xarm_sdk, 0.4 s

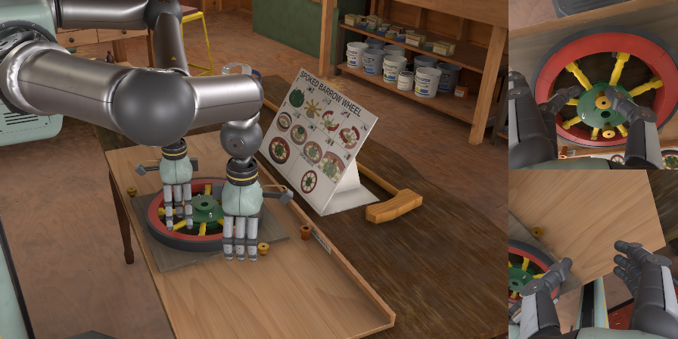R 405 -363 929, 1 0 -100, -49 -87 0, 64, tips 0 -42 145, 23 40 146, 0 40 146, -23 40 147. L 354 -58 841, 0 1 -100, 27 96 1, 36, tips 0 28 145, 23 -100 132, 0 -26 146, -23 -101 131. Base. Camera 84 -1168 1587, 34 80 -49, 92 -40 0
right.set_servo_cartesian([405.0, -363.3, 928.8, -179.8, -0.3, -29.3])
right.set_gripper_position(433)
right.move_thumb(0.0, -42.2, 144.8)
right.move_index(23.0, 39.5, 146.4)
right.move_middle(0.0, 39.7, 146.2)
right.move_ring(-23.0, 39.9, 147.0)
left.set_servo_cartesian([354.4, -57.9, 841.5, 179.7, 0.1, 164.4])
left.set_gripper_position(245)
left.move_thumb(0.0, 27.7, 145.0)
left.move_index(23.0, -99.7, 131.8)
left.move_middle(0.0, -26.3, 146.4)
left.move_ring(-23.0, -100.7, 130.9)
base.move(0.0, 0.0, 0.0)

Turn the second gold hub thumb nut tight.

right.set_servo_cartesian([408.4, -363.7, 926.9, -179.9, -0.1, -29.3])
right.set_gripper_position(432)
right.move_thumb(0.0, -42.8, 144.7)
right.move_index(23.0, 39.2, 146.4)
right.move_middle(0.0, 39.3, 146.1)
right.move_ring(-23.0, 39.8, 147.1)
left.set_servo_cartesian([396.3, -26.1, 839.7, 179.7, 0.0, 164.3])
left.set_gripper_position(230)
left.move_thumb(0.0, 26.1, 144.8)
left.move_index(23.0, -103.2, 128.3)
left.move_middle(0.0, -25.0, 146.2)
left.move_ring(-23.0, -102.9, 128.8)
base.move(0.1, 0.0, 0.0)
